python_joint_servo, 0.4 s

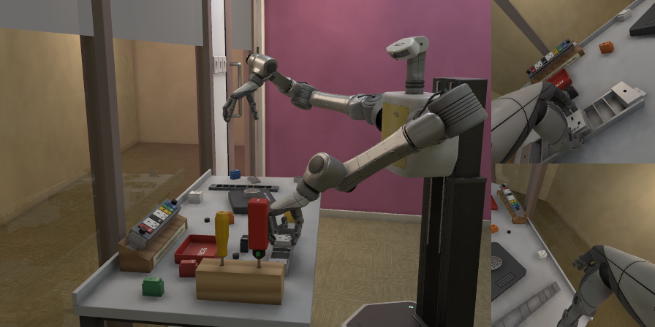R joints 69 73 -34 95 -101 86 -155, 633 -300 1094, 0 0 -100, 99 17 0, 104, tips 9 -10 133, 25 112 135, 7 113 135, -11 113 131. L joints 81 90 -109 118 50 -24 56, 608 405 839, 1 -2 -100, -96 28 -1, 40, tips 14 -22 134, 25 -78 135, 7 -78 135, -11 -47 60. Torso joints 619. Base. Camera 860 1656 1325, -12 -97 -21, -99 12 -2
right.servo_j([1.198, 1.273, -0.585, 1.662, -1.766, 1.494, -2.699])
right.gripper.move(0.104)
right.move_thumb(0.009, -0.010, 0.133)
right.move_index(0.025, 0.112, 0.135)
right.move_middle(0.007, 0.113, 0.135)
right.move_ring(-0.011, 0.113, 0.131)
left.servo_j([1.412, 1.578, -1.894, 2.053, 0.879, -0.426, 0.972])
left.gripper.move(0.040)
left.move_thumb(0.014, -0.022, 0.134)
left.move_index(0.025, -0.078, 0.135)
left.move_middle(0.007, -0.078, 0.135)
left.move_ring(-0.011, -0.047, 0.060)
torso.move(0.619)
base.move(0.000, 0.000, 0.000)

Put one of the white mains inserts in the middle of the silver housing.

left.servo_j([1.411, 1.577, -1.894, 2.053, 0.879, -0.426, 0.972])
left.gripper.move(0.045)
left.move_thumb(0.013, -0.019, 0.134)
left.move_index(0.026, -0.080, 0.135)
left.move_middle(0.007, -0.081, 0.135)
left.move_ring(-0.011, -0.046, 0.060)
